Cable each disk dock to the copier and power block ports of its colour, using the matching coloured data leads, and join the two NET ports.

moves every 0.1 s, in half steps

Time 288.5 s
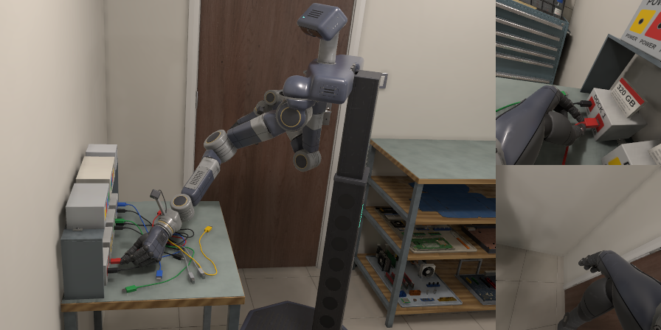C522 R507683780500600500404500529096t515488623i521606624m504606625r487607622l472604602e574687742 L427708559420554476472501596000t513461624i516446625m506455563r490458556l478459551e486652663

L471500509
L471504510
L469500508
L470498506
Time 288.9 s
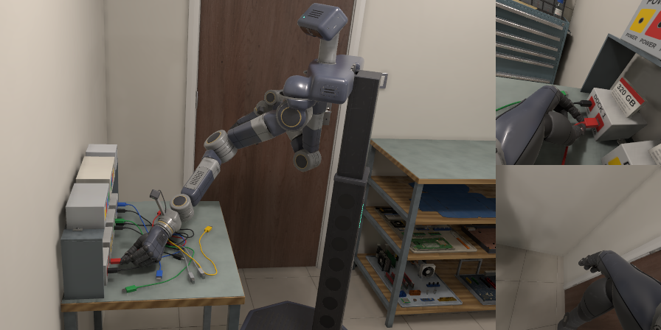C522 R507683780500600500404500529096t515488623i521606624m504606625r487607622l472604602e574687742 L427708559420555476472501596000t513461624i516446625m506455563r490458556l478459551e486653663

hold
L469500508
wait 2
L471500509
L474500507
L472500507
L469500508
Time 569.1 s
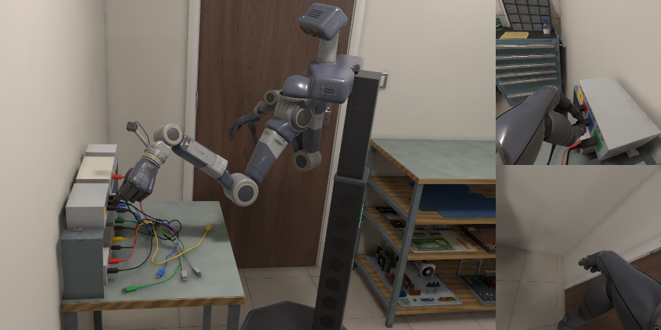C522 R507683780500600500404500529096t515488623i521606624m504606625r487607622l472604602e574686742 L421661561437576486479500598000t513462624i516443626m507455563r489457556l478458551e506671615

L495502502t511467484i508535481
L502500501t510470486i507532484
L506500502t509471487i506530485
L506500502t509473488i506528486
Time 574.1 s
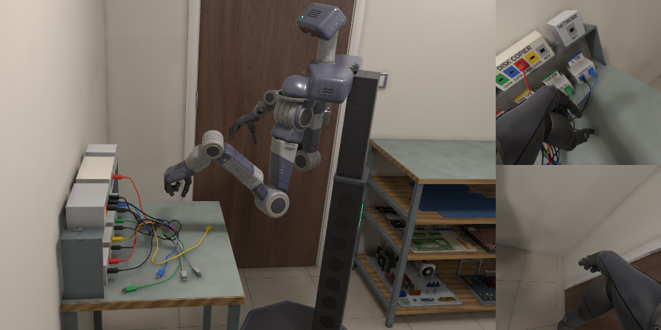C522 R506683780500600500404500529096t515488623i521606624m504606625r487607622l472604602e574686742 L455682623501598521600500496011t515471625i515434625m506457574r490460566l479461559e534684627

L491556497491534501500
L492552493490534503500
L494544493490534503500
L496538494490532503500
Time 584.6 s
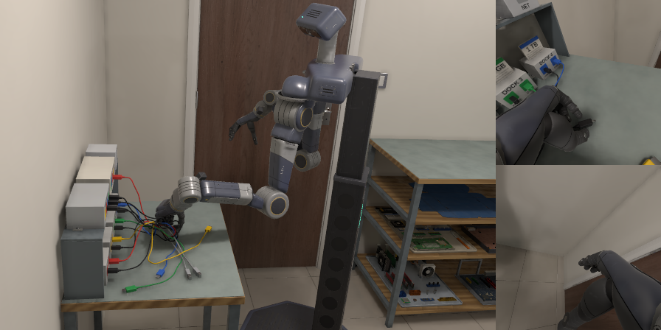C522 R506683780500600500404500529096t515488623i521606624m504606625r487607622l472604602e574686742 L454710624518593533588500453010t515471625i515435625m506456575r490460566l479461560e533684624

L504506501
L503504499
hold
hold
hold
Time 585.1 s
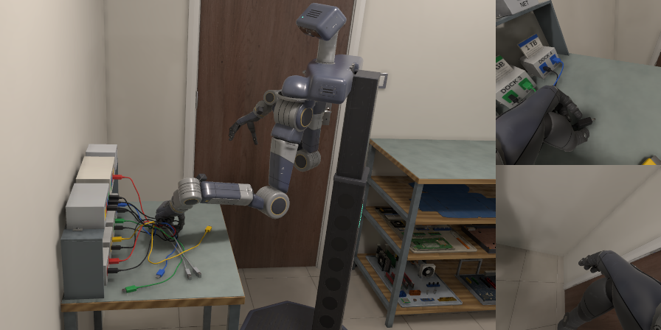C522 R506683780500600500404500529096t515488623i521606624m504606625r487607622l472604602e574686742 L454711624518593533589500453010t515471625i515435625m506456575r490460566l479461560e533684624

Lt500494500i500504500
hold
Li500504500
Lt499495500i500504500
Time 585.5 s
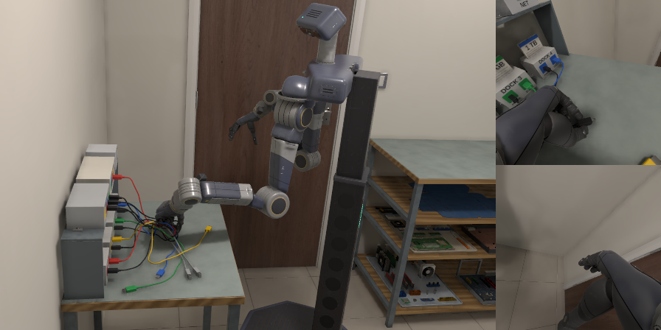C522 R506683780500600500404500529096t515488623i521606624m504606625r487607622l472604602e574686742 L454711624518593533589500453003t515466625i516439625m506456575r490460566l479461560e533684624

Lt499495500i500504500
Lt500495500i500503500
Lt501497499i501504499m500500499r500500499
Lt501493497i501508497m500500497r500500497l500499498
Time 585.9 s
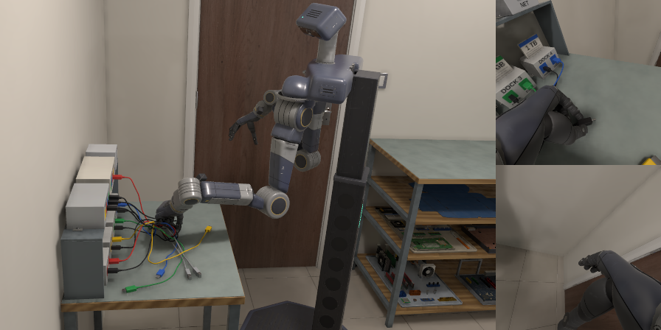C522 R506683780500600500404500529096t515488623i521606624m504606625r487607622l472604602e574686742 L454711624518593533589500453001t515464625i516440626m506456574r490460566l479461560e533684624

Lt502491496i502510496l501500497
Lm500500497r500500497l501499497
Lt501489497i501510497m500500497r500500497l501499497
Li501510497m500500497
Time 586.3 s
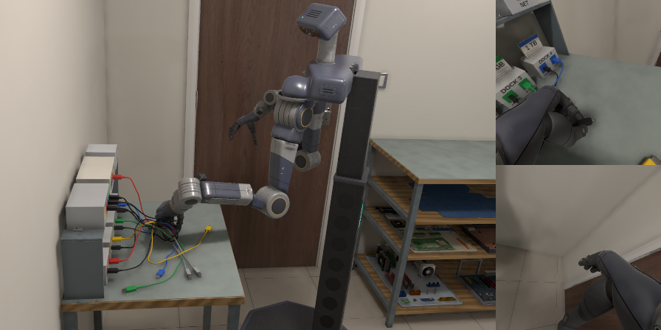C522 R506683780500600500404500529096t515488623i521606624m504606625r487607622l472604602e574686742 L454711624518593533588500453000t515464624i516441625m507456570r490460562l479460556e533684624

Lm500500497r500500497l500500498
Lm500500497r500500497l500500498
hold
Lm500500497r500499497l500499498
hold
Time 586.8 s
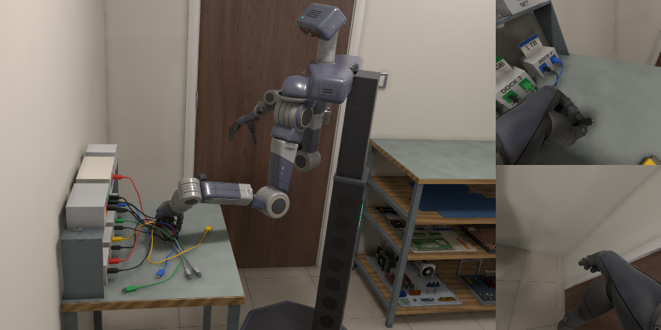C522 R506683780500600500404500529096t515488623i521606624m504606625r487607622l472604602e574686742 L454711624518593533589500453000t515463625i516441625m507456567r491459559l479460553e533684624

L502496501t502483494i503517494m500500497r499499499
L502492501t503474489i504525489r499499499l500499499
L502492501t504473488i505526488
L502494501m500499499r500499499
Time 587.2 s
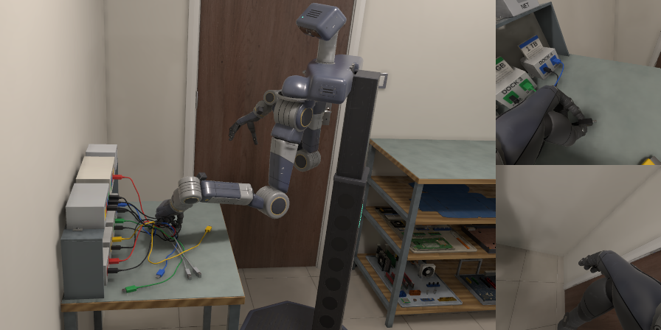C522 R506683780500600500404500529096t515488623i521606624m504606625r487607622l472604602e574686742 L454710624518593533588499453000t514462624i518442625m507456564r490458557l478458552e533684624

Lr500499499l500500499
hold
hold
L503488499t506473488i505526488m500500499
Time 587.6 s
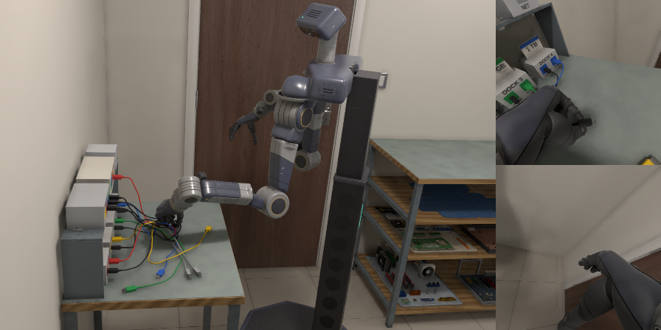C522 R506683780500600500404500529096t515488623i521606624m504606625r487607622l472604602e574686742 L454710624518593533588500453000t514462624i516442625m507455563r490457556l478458551e533684624

L503476497
L506460496502494501500
L507450494503484499500
L508444490503474499500
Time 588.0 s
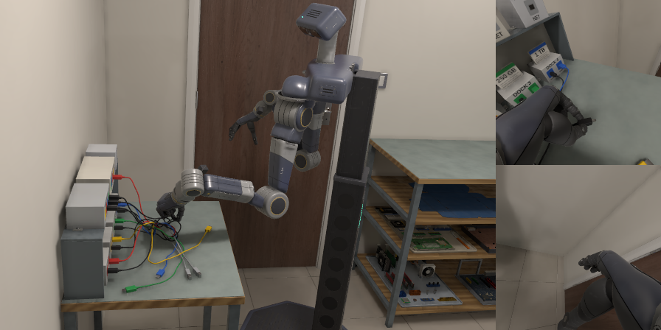C522 R506683780500600500404500529096t515488623i521606624m504606625r487607622l472604602e574686742 L455702623516593534591500459000t515463624i516442625m507455562r490457556l478458551e533684623

L509442486504468500500
L507442481505464498500
L508444477505464498500
L508444473506464500500
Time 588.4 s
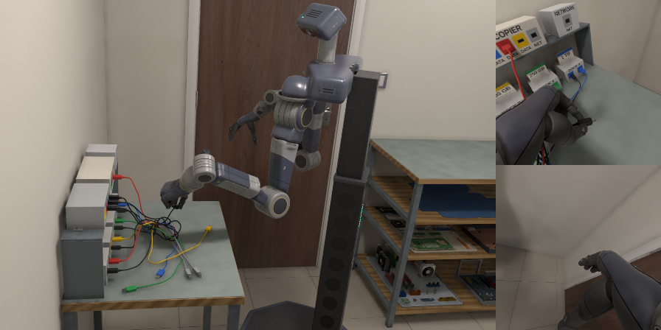C522 R506683780500600500404500529096t515488623i521606624m504606625r487607622l472604602e574686742 L456689619507591540599500484000t516463624i516442625m507455562r490457556l478458551e534684624

L507446470506464500500
L507448469504464500500
L507450469504464500500
L506450466504464501500
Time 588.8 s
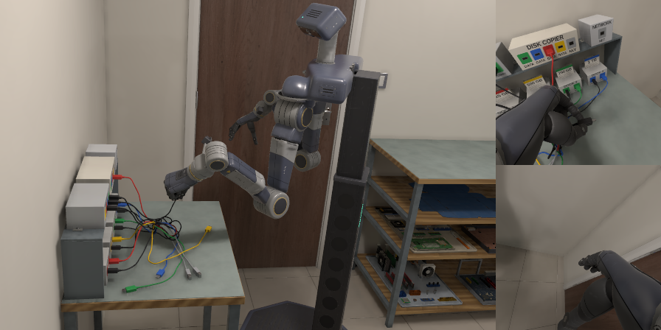C522 R506683780500600500404500529096t515488623i521606624m504606625r487607622l472604602e574686742 L456678612494589544599500513000t515463624i516442625m507455562r490457556l478458551e533684623

L505452463504464501500
L504456461506464502500
L501458458506466502500e491492478
L498462452504466501500e492490476
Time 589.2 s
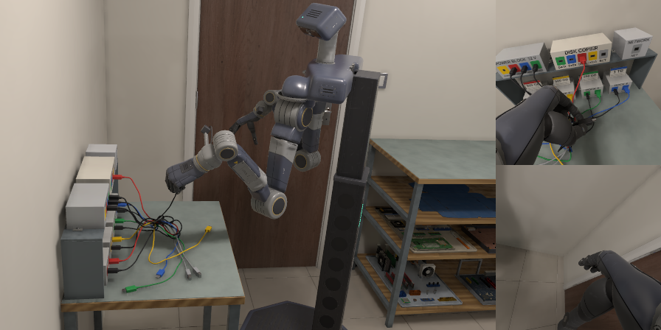C522 R506683780500600500404500529096t515488623i521606624m504606625r487607622l472604602e574686742 L456668603481587545592500539000t515463624i516442625m507455562r490457556l478458551e531682620

L497468450504464501500e490492481
L495474449503462503500
L493476449503464503500
L491478448503464503500
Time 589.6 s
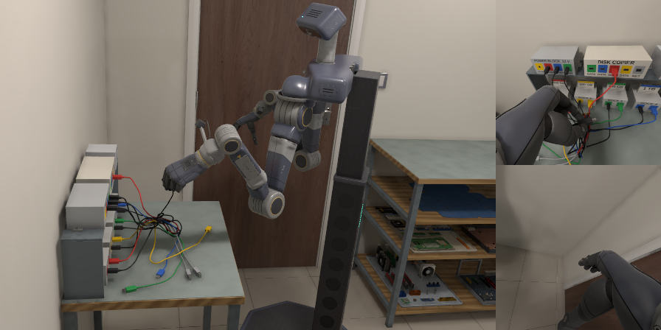C522 R506683780500600500404500529096t515488623i521606624m504606625r487607622l472604602e575686742 L454662592467586540577500563000t516463624i516442625m507455562r490457556l478458551e528680616

L492480446503464503500
L492482446503464503500
L490484447502464505500
L490488447502464505500
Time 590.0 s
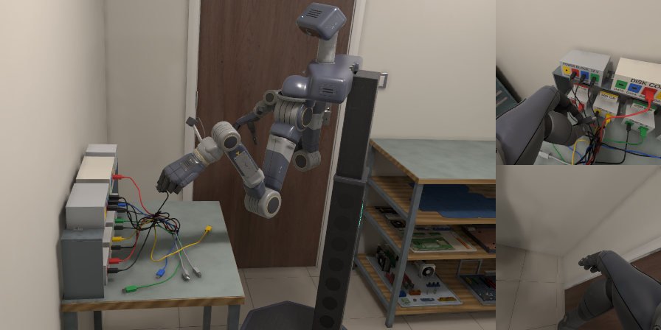C522 R506683780500600500404500529096t515488623i521606624m504606625r487607622l472604602e574686742 L451659581456584533559499580000t516463624i516442625m507455562r490457556l478458551e525679613

L490490447500464504500
L488494446500462504500
L486496446500462504500t501472487i505527487
L486498446500464504500
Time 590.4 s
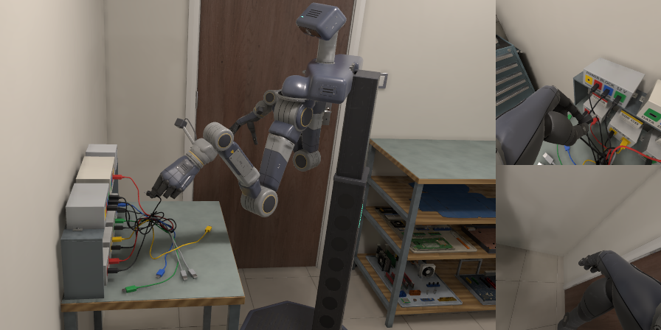C522 R506683780500600500404500529096t515488623i521606624m504606625r487607622l472604602e575686742 L447657566445581518531500595000t518463624i516442625m507455562r490457556l478458551e522677612

L485502448500464506500e490494492
L483504449500464506500
L480502450499464504500
L474504456499464504500
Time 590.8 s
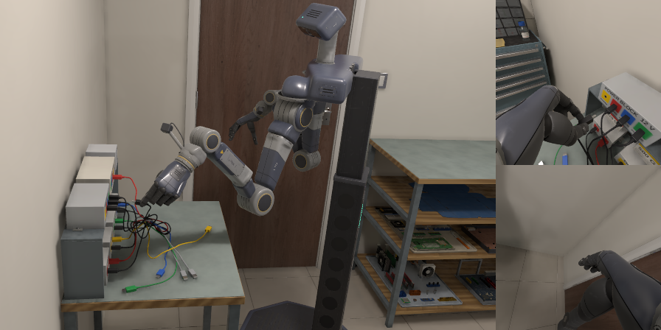C522 R506683780500600500404500529096t515488623i521606624m504606625r487607622l472604602e574686742 L442658556439579505507500600000t518463624i517442625m507455562r490457556l478458551e519675611

L467506462498464506500
L462508471498464506500
L458508480499470504500t499473488
L464508487499482502500
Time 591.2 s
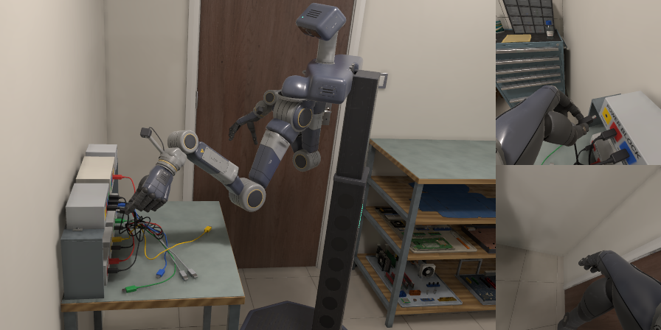C522 R506683780500600500404500529096t515488623i521606624m504606625r487607622l472604602e574686742 L432661547438577486478500598000t518463624i517442625m507455562r490457556l478458551e511672611

L475506493499494502500
L490500498
L500498500
hold
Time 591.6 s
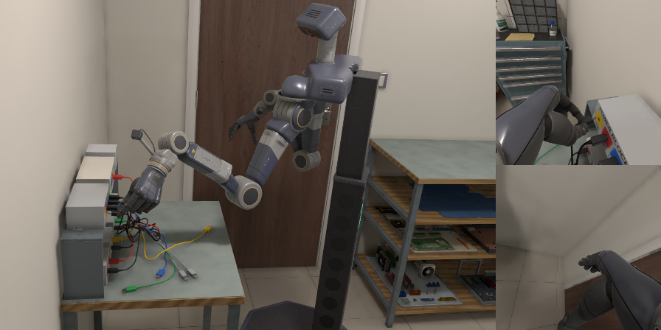C522 R506683780500600500404500529096t515488623i521606624m504606625r487607622l472604602e574686742 L429662546438576484475500597000t517463624i517442625m507455562r490457556l478458551e509671610

hold
L502496501502508494500
L502496501503514486500
L503496499504516484500
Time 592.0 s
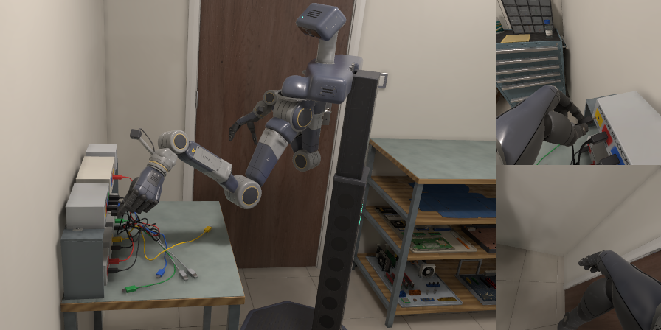C522 R506683780500600500404500529096t515488623i521606624m504606625r487607622l472604602e574686742 L429662546441580488481500598000t517463624i517442625m507455562r490457556l478458551e509669609

L503496499503516486500
L503496499501510492500
hold
hold
